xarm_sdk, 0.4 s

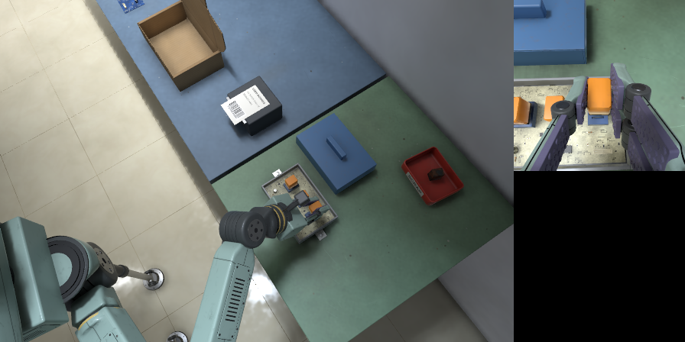R 757 -75 103, 72 5 -69, 7 -100 1, 20. Base. Camera 583 -269 992, 9 36 -93, 90 -43 -8
arm.set_servo_cartesian([756.8, -75.1, 102.8, 179.5, -46.4, 4.6])
arm.set_gripper_position(141)
base.move(0.0, 0.0, 0.0)

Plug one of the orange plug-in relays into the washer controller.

arm.set_servo_cartesian([755.6, -72.8, 67.4, 180.2, -46.2, 6.1])
arm.set_gripper_position(86)
